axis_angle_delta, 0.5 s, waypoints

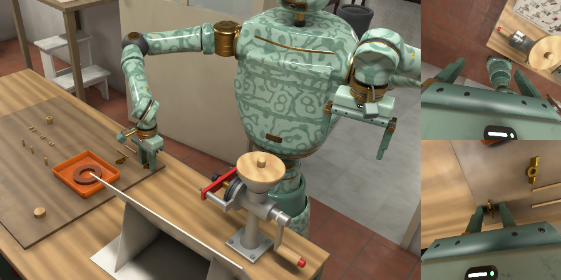R 437 -333 27, 0 0 -100, -30 -95 0, 36. L 528 266 379, 0 0 -100, 0 -100 0, 110. Base. Camera 1316 300 879, -74 -35 -57, -45 89 4

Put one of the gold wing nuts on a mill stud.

right rotation: 0.05 -0.28 0.96 0.1; gripper: 0.0
left position: 0.0 0.0 0.0
base: 0.0 0.0 0.0
